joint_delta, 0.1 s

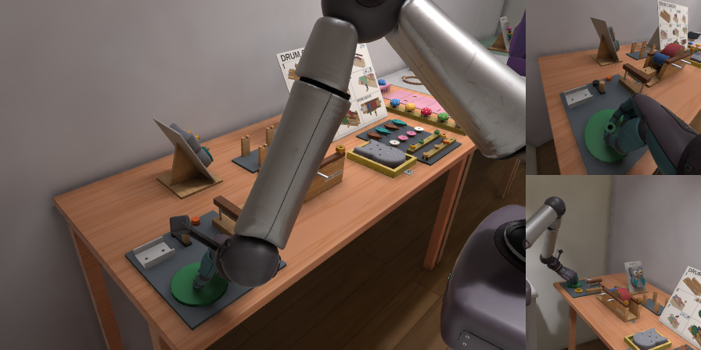R joints -20 56 27 106 78 -60 11, 526 232 22, 45 25 -86, 50 -86 1, 7, tips 15 31 124, 16 63 125, 6 43 72, -10 40 64, -21 39 57. Torso joints 710. Base. Camera 99 561 556, 55 -65 -52, -76 -65 0

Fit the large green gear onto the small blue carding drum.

R503459501528492497484493t500507498i501493498m500500497r500500497l501500498
